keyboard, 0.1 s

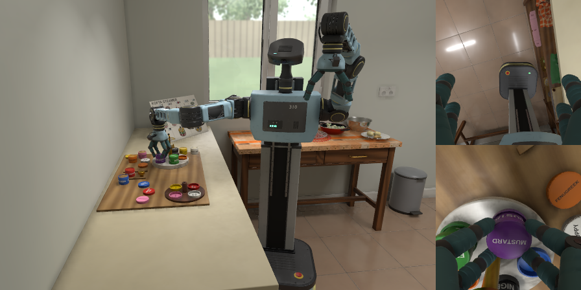R -304 532 1545, 0 100 0, -91 0 42, 30, tips 21 -21 129, 19 25 131, -19 23 130, -19 -21 130. L 357 151 1018, 0 100 0, -99 0 17, 112, tips 19 66 131, 19 -66 131, -19 -66 131, -19 66 131. Base. Camera 605, 0 30 95, 100 0 0

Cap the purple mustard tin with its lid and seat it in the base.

R> d1 f1 w1 x15 thumb 0 -6 4 index 0 8 9 middle 0 8 8 ring 0 -7 7
